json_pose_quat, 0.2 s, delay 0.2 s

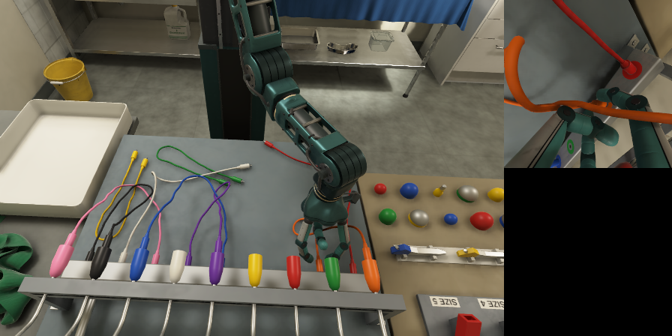R 535 225 909, 55 1 -83, 83 1 55, 35, tips 0 30 106, 20 12 153, -21 12 152. Base. Camera 780 67 1526, -61 0 -79, -3 100 3
{"arm": {"position": [0.535, 0.225, 0.909], "rotation": [0.203, 0.673, 0.681, 0.205], "gripper": 0.035, "thumb": [0.000, 0.030, 0.106], "index": [0.020, 0.012, 0.153], "middle": [-0.021, 0.012, 0.152]}, "base": [0.000, 0.000, 0.000]}

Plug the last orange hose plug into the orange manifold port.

{"arm": {"gripper": 0.006, "thumb": [0.000, 0.029, 0.107], "index": [-0.004, -0.003, 0.139], "middle": [0.002, -0.001, 0.140]}}
